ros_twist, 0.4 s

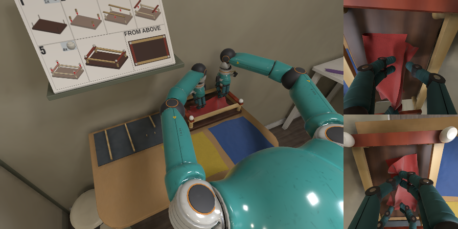R 620 -212 103, 0 -2 -100, -100 -6 0, 0, tips 0 -8 146, 12 4 148, -12 4 148. L 634 -77 67, 10 -11 -99, 100 3 9, 21, tips 0 19 145, 12 -18 146, -12 -19 146. Base. Camera -29 322 719, 68 -24 -69, -36 -93 -3

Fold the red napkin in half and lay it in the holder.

right_twist: {linear: {x: 0.000, y: 0.000, z: 0.000}, angular: {x: 0.00, y: 0.00, z: 0.00}}
right_gripper: {position: 0.000}
right_thumb: {thumb_x: 0.000, thumb_y: 0.000, thumb_z: 0.000}
right_index: {index_x: 0.000, index_y: 0.000, index_z: 0.000}
right_middle: {middle_x: 0.000, middle_y: 0.000, middle_z: 0.000}
left_twist: {linear: {x: 0.007, y: -0.024, z: -0.014}, angular: {x: -0.20, y: -0.05, z: -0.05}}
left_gripper: {position: 0.023}
left_thumb: {thumb_x: 0.000, thumb_y: 0.002, thumb_z: 0.002}
left_index: {index_x: 0.000, index_y: -0.005, index_z: 0.002}
left_middle: {middle_x: 0.000, middle_y: -0.001, middle_z: 0.003}
cmd_vel: {linear: {x: 0.000, y: 0.000}, angular: {z: 0.000}}
